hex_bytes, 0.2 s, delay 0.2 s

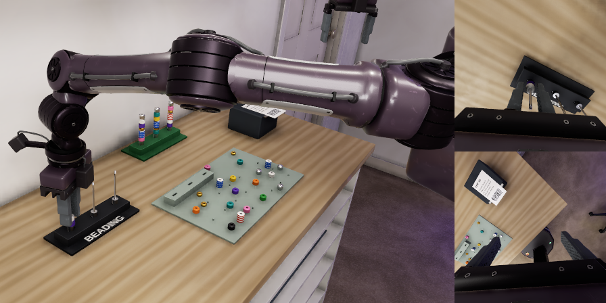R 346 300 1258, 0 100 0, 97 0 24, 110. L -242 570 747, 0 100 0, 18 0 98, 23. Base. Camera 1509, 5 47 88, 99 -11 0

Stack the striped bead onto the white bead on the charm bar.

800800800800800800000800805729800800800CB8800800800
